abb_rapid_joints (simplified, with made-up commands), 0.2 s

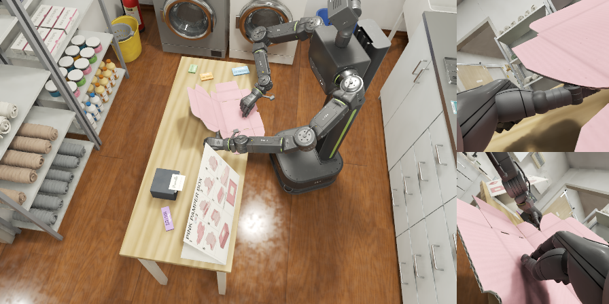R joints 57 37 -92 116 -11 -51 82, 500 5 7, 44 26 -86, 74 44 51, 0, tips 29 47 98, 16 52 107, 4 34 54, -8 31 49, -18 32 46. L joints 64 31 -81 57 -30 -3 119, 749 149 31, 51 -38 -77, -79 14 -60, 18, tips 92 -4 64, 18 -35 54, 5 -34 53, -8 -32 50, -18 -32 46. Torso joints 698. Base. Camera 887 1046 1448, -14 -50 -86, -96 27 1
T_ROB_R: MoveAbsJ [57.4,37.3,-92.3,116.1,-10.6,-51.1,81.7], v10, fine, tool0;
T_ROB_R: g_MoveTo 0.0;
T_ROB_R: Set_thumb [28.6,46.9,97.6];
T_ROB_R: Set_index [16.0,51.5,106.8];
T_ROB_R: Set_middle [4.4,33.5,53.9];
T_ROB_R: Set_ring [-7.9,31.4,49.4];
T_ROB_R: Set_little [-18.0,31.8,46.0];
T_ROB_L: MoveAbsJ [64.4,30.7,-80.9,57.0,-30.4,-3.0,118.8], v10, fine, tool0;
T_ROB_L: g_MoveTo 17.6;
T_ROB_L: Set_thumb [91.8,-4.1,64.3];
T_ROB_L: Set_index [17.6,-35.0,53.6];
T_ROB_L: Set_middle [5.0,-33.5,53.5];
T_ROB_L: Set_ring [-8.2,-31.9,49.5];
T_ROB_L: Set_little [-17.6,-31.7,46.0];
Set_torso [697.9];
Set_base [0.0,0.0,0.0];

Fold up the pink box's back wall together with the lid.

T_ROB_R: MoveAbsJ [57.4,36.9,-92.6,115.2,-10.1,-50.9,81.4], v20, fine, tool0;
T_ROB_R: Set_thumb [28.9,46.7,97.6];
T_ROB_R: Set_index [16.0,50.5,106.8];
T_ROB_R: Set_middle [4.4,32.9,54.4];
T_ROB_R: Set_ring [-8.0,31.4,49.6];
T_ROB_R: Set_little [-17.5,31.2,46.5];
T_ROB_L: MoveAbsJ [59.1,29.6,-71.6,55.7,-33.7,8.1,115.9], v200, fine, tool0;
T_ROB_L: g_MoveTo 21.1;
T_ROB_L: Set_thumb [88.8,-1.1,69.3];
T_ROB_L: Set_index [16.8,-34.9,53.8];
T_ROB_L: Set_middle [5.0,-33.5,53.4];
T_ROB_L: Set_ring [-8.4,-32.0,49.7];
T_ROB_L: Set_little [-17.3,-31.6,46.1];
